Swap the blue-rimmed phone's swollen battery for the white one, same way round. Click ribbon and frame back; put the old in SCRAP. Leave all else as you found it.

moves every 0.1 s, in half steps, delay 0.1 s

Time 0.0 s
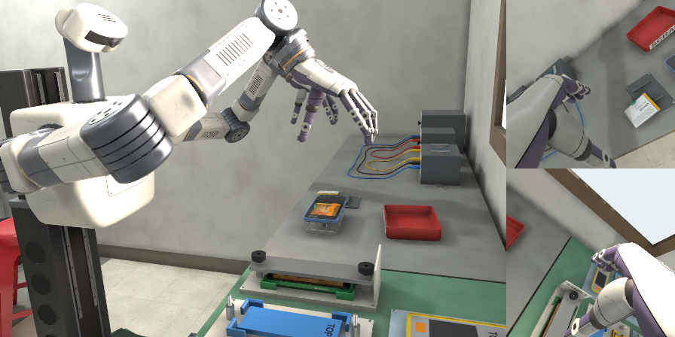C516 R535542440500600500594500466096t515488623i521606624m504606625r487607622l472604602e456531398 L543555569500600500406500534096t515512623i521394624m504394625r487393622l472396602e481563623

hold
B500504498
B500513491
B500526483
B500539475
B499550469
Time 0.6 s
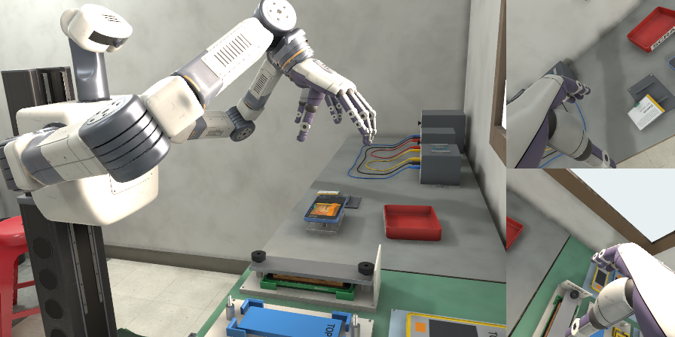C516 R535542442500600500592500462096t515488623i521606624m504606625r487607622l472604602e454531405 L548554571500600500408500538096t515512623i521394624m504394625r487393622l472396602e489563628

B498558464
B496561461
B494562460
B493559461
B492553465
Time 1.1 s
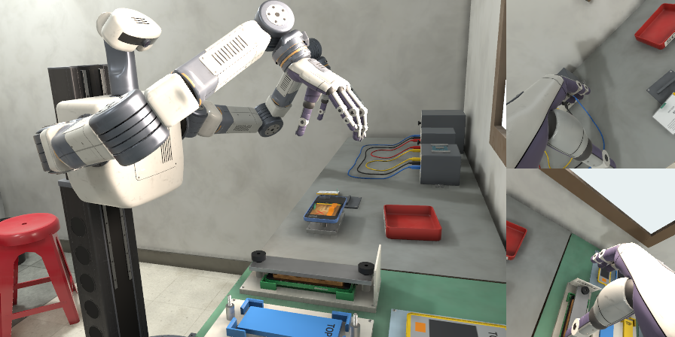C516 R534542455500600500586500449096t515488623i521606624m504606625r487607622l472604602e449531428 L566555581500600500414500551096t515512623i521394624m504394625r487393622l472396602e516563644

B491546470
B492535477
B495523485
B498510493
hold
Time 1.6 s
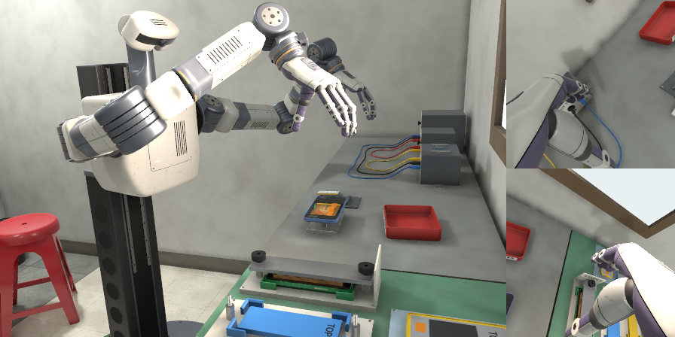C516 R533542462500600500582500442096t515488623i521606624m504606625r487607622l472604602e446531442 L574555585500600500418500558096t515512623i521394624m504394625r487393622l472396602e529563652

hold
hold
hold
hold
hold
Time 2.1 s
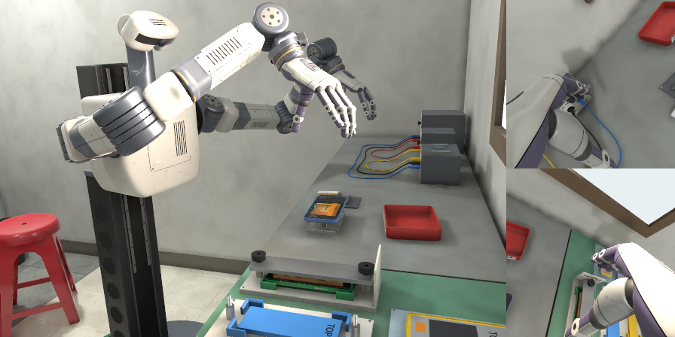C516 R532542461500600500582500442096t515488623i521606624m504606625r487607622l472604602e445531442 L574555584500600500418500558096t515512623i521394624m504394625r487393622l472396602e528563652

hold
hold
Li499500500m500504500
Li498500500m500524497r500516501l500505502
Li496500500m501550480r500543492l502529507
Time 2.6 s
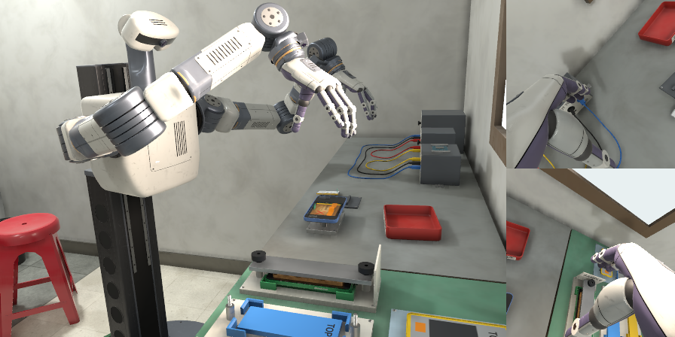C516 R532542461500600500582500442096t515488623i521606624m504606625r487607622l472604602e445531442 L574555584500600500418500558096t515512623i520394624m504402625r487397622l472397603e528563652

Li495500500m502554456r502562465l506557491
Lm502533457r503547448l507557463
Lm501511475l504531455
Lm500502493r501503481l501507468
Lm500501495l500500490
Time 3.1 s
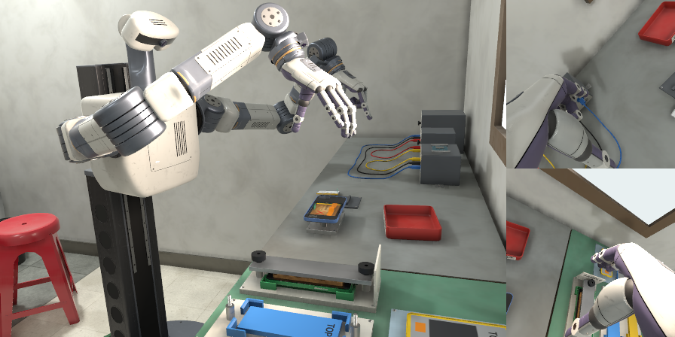C516 R532542461500600500582500442096t515488623i521606624m504606625r487607622l472604602e445531442 L574555584500600500418500558071t515512623i515396624m506456579r490461570l478461564e528563652

Rt500503501i500497501m500496500r500497500l500498501 Lt500497501i500503501r500499496l501500495
R503506517500498500500t500509502i500495501m500497500r500496500l500497502 Lt500488501i500512501
R508514537t500502501i500498501r500498500l500499501 Lt500489501i500512501
R513528562500494500500t500501500i500499500m500498500r500498500l500499501 Lt500489500i500510496
R518538578500490500500r500499500 Lt500491495i500510488
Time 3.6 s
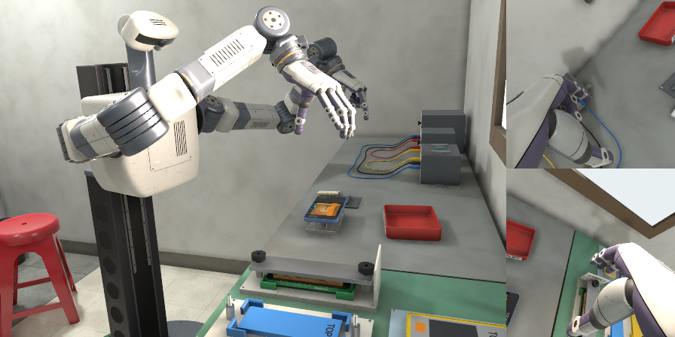C516 R534545468500600500583500444095t515492624i521602625m504603625r488603622l472602604e448532443 L574555584500600500418500558052t515500624i515410625m506456574r490460566l479461559e528563652

R520548590500486500500 Lt500489489i501512483
R520552590500486500500 Lt501488483i501510486
R518558587500484500500 Lt501490487i501510494
R517566580500484500500 Lt501488493i501510499
R516574574500484500500 Lt500490498i501512500
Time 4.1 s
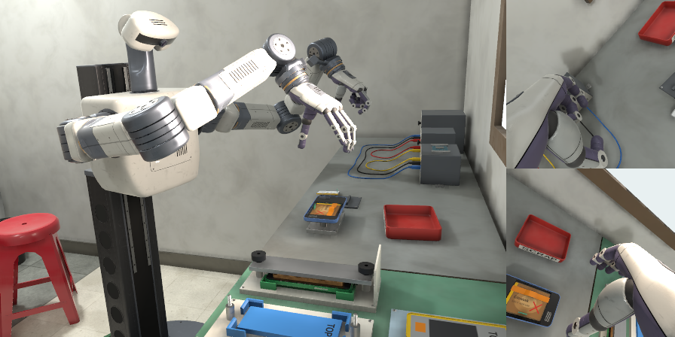C516 R539559490500600500590500455094t515493624i521601625m504602625r488602622l472601604e456537450 L574555584500600500418500558024t517482607i517429608m506456574r490460566l479461559e528563652

R514580564500486500500e526546520 Lt501489499i501508500
R510586549502488499500e516554511 Li501506499
R509588534502490499500e510554506 Lt501495500
R504576519500492500500 Lt500499500
R501554509 Lt500496497i502510496m500500498r500500498l500500499
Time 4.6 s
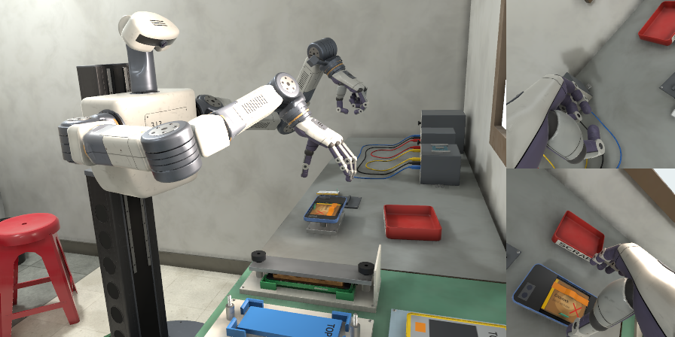C516 R541580502500600500594500465094t515493624i521601625m504602625r488602622l472601604e460549452 L574555584500600500418500558008t518470607i518438607m506457574r490460566l479461559e528563652

R498532501 Lt500498499i500501500m500500501r500500499l500500501
Lt500495498i500504499m500500499l500499500
Lt500499501i499496502m500500501r500500501l500500501
Lt500500501
hold
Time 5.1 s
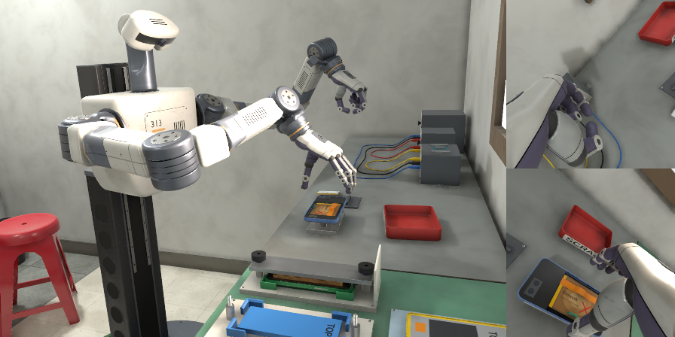C516 R541584502500600500594500465094t515493624i521601625m504602625r488602622l472601604e460551452 L574555584500600500418500558003t518466606i518440607m506457574r490460566l479461560e528563652

hold
R500518500
R497538499
R497554499500498500500
R500554500
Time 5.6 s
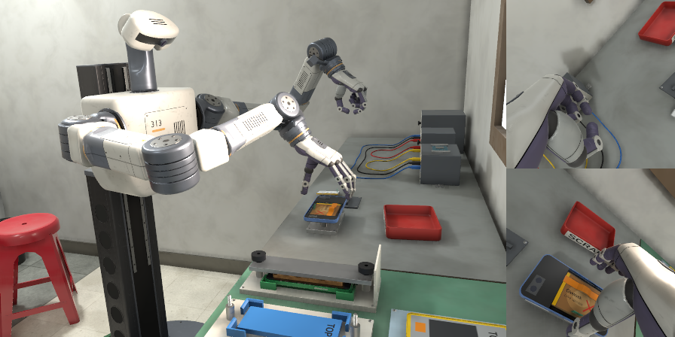C516 R541590502500600500594500466094t515493624i521601625m504602625r488602622l472601604e459555451 L574555584500600500418500558004t518467606i518439607m506457574r490460566l479461560e528563652

R500546500
R500530500
R498516501
hold
R500500500
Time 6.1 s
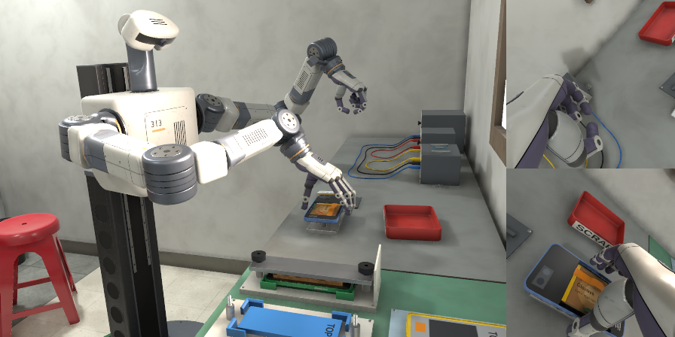C516 R541597502500600500594500466094t515493624i521601625m504602625r488602622l472601604e458558451 L574555584500600500418500558004t518467606i518439607m506457574r490460566l479461560e528563652

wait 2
Rt500506500i500494500m500495500r500495500l500498501
hold
Rt500505500i500495500m500495500r500495500
Rt500505500i500495500m500495500r500495500l500499501
Rt500505500i500495500m500495500r500495500
Rt500506500i500495500m500495500r500495500l500498501
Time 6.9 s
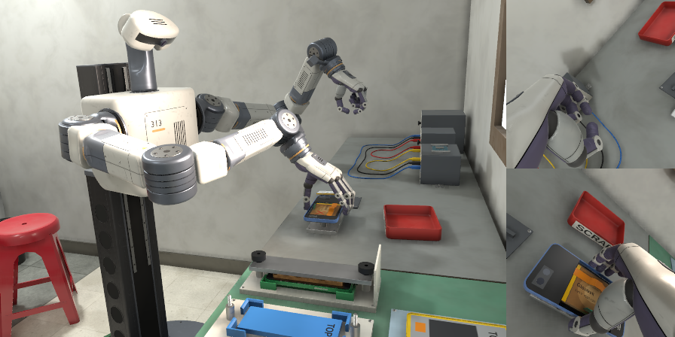C516 R541597502500600500594500466078t515500624i521593625m504594625r488595622l472599605e458558451 L574555584500600500418500558004t518467606i518439607m506457574r490460566l479461560e528563652

Rt500501500i500501500m500495500r500495500l500495502
Rm500499500r500495500l500495502
Rt501521500i500489501m500496500r500498500l500493503
Rt502542494i500478499m500490499r500496500
Rt504556486i499470497m500485498r500493500
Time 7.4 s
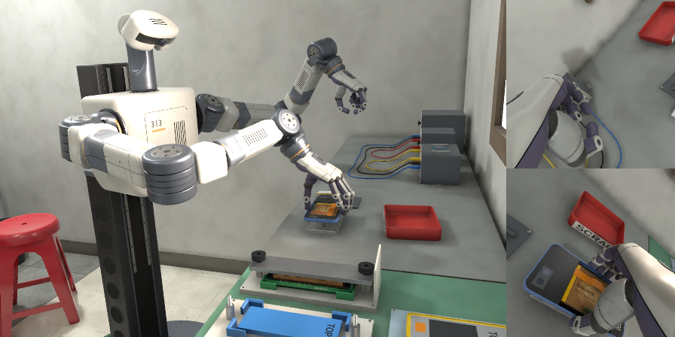C516 R541597502500600500594500466073t515503624i521591626m504591625r488591622l473589609e458558451 L574555584500600500418500558004t518467606i518439607m506457574r490460566l479461560e528563652

Rr500492500
Rt504554485i499470496m500483498l500498500
hold
hold
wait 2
R502494499
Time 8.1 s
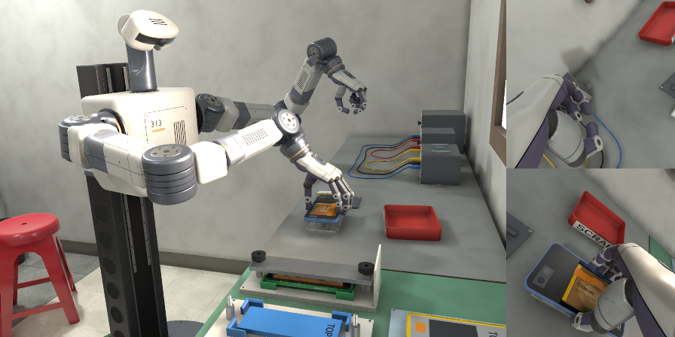C516 R541597502500600500594500466071t515504624i521591625m504591625r487591621l473587609e458558451 L574555584500600500418500558004t518467606i518439607m506457574r490460566l479461560e528563652

R502486499
R502480499
R502474499
R500468500
R498478501 L496500498
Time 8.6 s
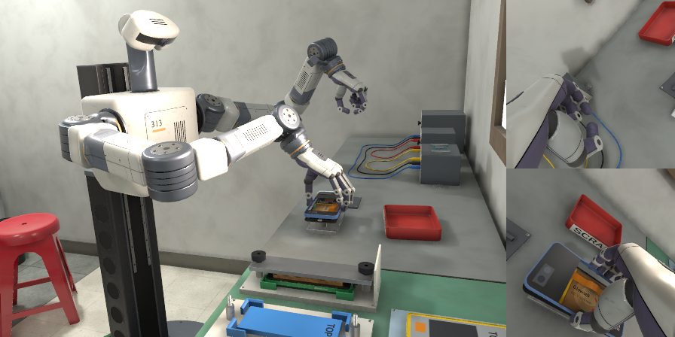C516 R541593502500600500594500466071t516505625i520591625m503591625r487590621l473587609e459556451 L574554584500600500418500558004t518467606i518439607m506457574r490460566l479461560e528563652

R500466500 L494508478e503498498
R498446492t502553485i500468497r501493500 L486518457500498500500e511498484
R489428469 L476526431501494502500e524510465
R477428441m501482497r500494500 L466530411501492502500e532510449
R469450416 L465534400501492502500e535508440
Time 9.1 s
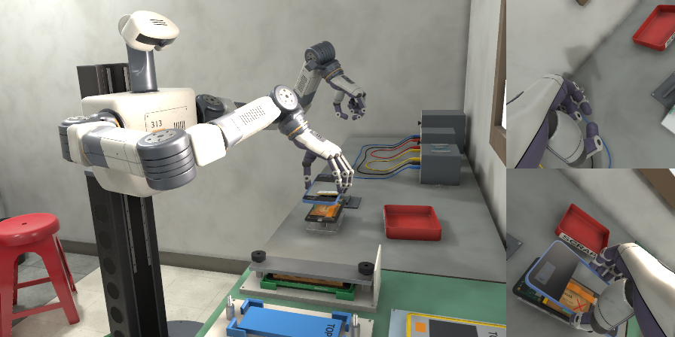C516 R539579496500600500594500466071t516505625i520592625m504591626r488586621l473587609e456549448 L569559572499600501416499555004t518467606i518439607m506457574r490460566l479461560e532564646

R465474400e435500445 L465536397501492502500e534504436
R461492393 L464538398501490502500e534500431
R461498393 L465536400501488502500e533492430
R461500393 L463536401501488502500e531486426
R462500395t501553485 L466536402501488502500e528486421
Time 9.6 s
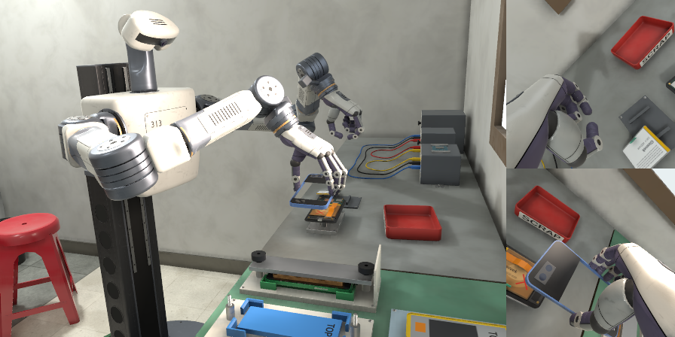C516 R529576470500600500594500466071t516505625i520592625m504591626r487586621l473587609e438550434 L560569546498600502412497547004t518467606i518439607m506457574r490460566l479461560e541563628

R462502395 L466536402499488503500e524484419
R462500395 L466536402499490503500e519478414
R460500396 L465536400501490502500e517480414
R465500405 L463536401501490502500e511482408
R472502424 L465538400501490502500e505486402
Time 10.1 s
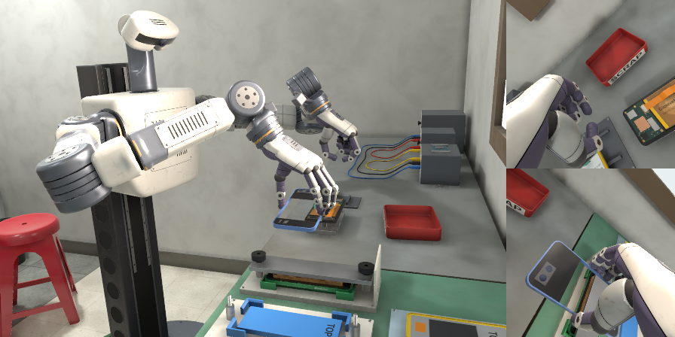C516 R519576443500600500594500466071t515505624i520592625m504592626r487586621l473587609e420552427 L551578520496600502408495538004t518467606i518439607m506457574r490460566l479461560e546558605

R481500448 L467540404499490503500e499494408
R491498473 L469546412498492501500e492510412
L472552424498492501500
R500500500 L482550450
L492544475500498500500
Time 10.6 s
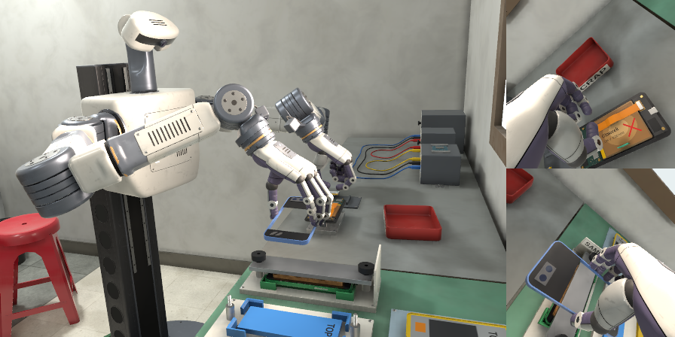C516 R517576436500600500594500466071t515505624i520592625m504592626r487586621l473587609e416552426 L544590499494600502405494531004t518467606i518439607m506457574r490460566l479461560e544561585

L499526494
hold
L498500501
hold
hold
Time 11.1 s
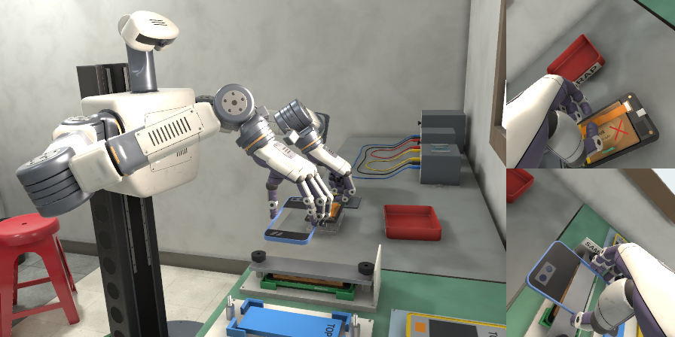C516 R517576436500600500594500466071t515505624i520592625m504592626r487586621l473587609e416552426 L543593498494600502405494531004t518467606i518439607m506457574r490460566l479461560e544563584

L500514500
L500526500
L500528500
L500520500
hold
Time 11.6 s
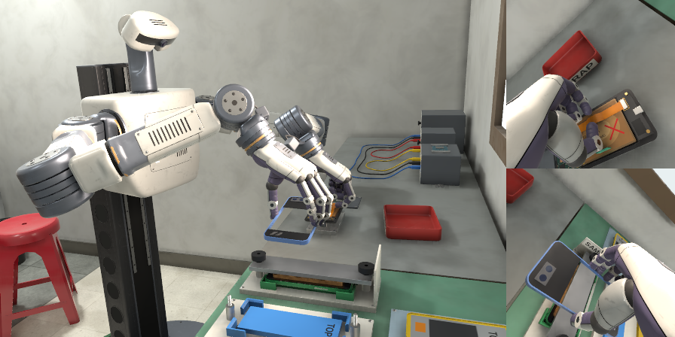C516 R517576436500600500594500466071t515505624i520592625m504592626r487586621l473587609e416552426 L543598498494600502405494531004t518467606i518439607m506457574r490460566l479461560e543565585

L500504500
hold
hold
Lt500495500i500505500
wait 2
Lt500500499i500502499l500500499
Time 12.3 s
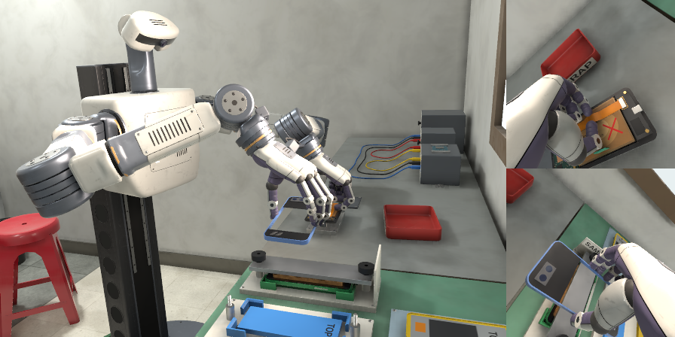C516 R517576436500600500594500466071t515505624i520592625m504592626r487586621l473587609e416552426 L543599498494600502405494531000t517464607i518442608m506457574r490460566l479461560e543565585

Lt501498498i501503498m500500498r500499498l500500498
Lt501497498i501504498m500500497r500500497
Ll500499498
Lt500497499m500500498r500500498l500499498
hold
Lm500500499
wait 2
L498498501
L498494501
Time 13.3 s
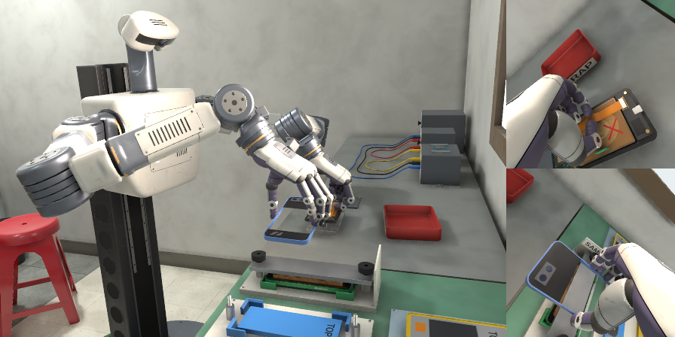C516 R517576436500600500594500466071t515505624i520592625m504592626r487586621l473587609e416552426 L543598498494600502405494531000t518463606i519443608m506457570r490460563l478460556e543565585

L500490500
L500486500
L498484501t500497498i500504498r500499499
L498486501
L500488500
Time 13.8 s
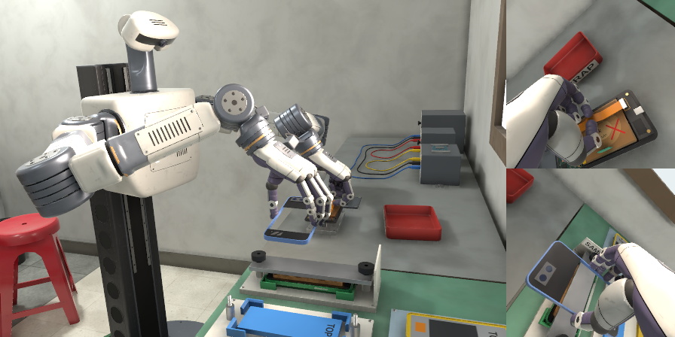C516 R516576436500600500594500466071t515505624i520592625m504592626r487586621l473587609e416552426 L543596499494600502405494531000t518464606i519444607m506457570r490459562l478460556e544564584

L503484501
L513472511
L530460527
L554468549e512476556
L576486567
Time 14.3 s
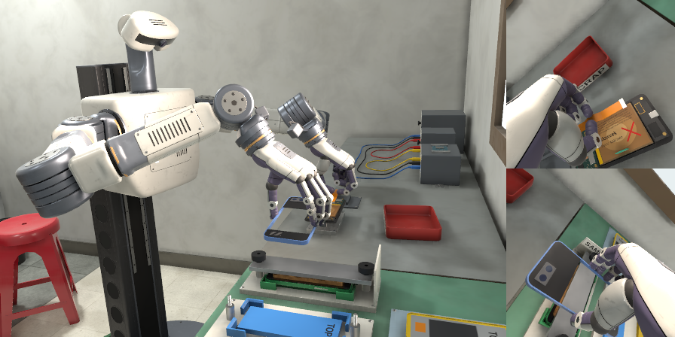C516 R516576436500600500594500466071t515505624i520592625m504592626r487586621l473587609e416552426 L549589503494600502405494531000t518464606i519444607m506457570r490459562l478460556e545560590

L587498577
L587500577
L587500577
Ri501467496 L583508574
L573536566e491506568
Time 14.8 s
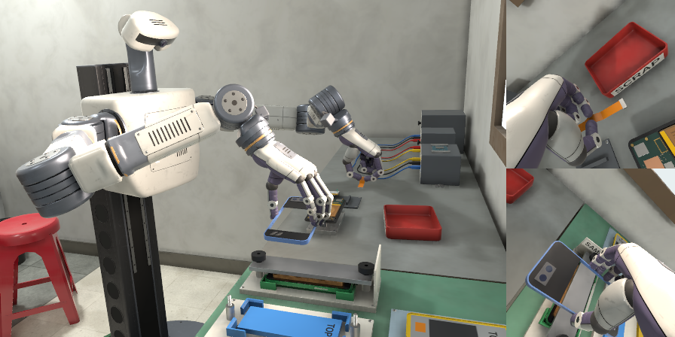C516 R517576436500600500594500466071t515505624i521591625m504592626r488586621l473587609e416552426 L571589523494600502405494531000t518464606i519444607m506457570r490459562l478460556e545560611

L558566552
L534582531
L515578514
L504558502
L500536500
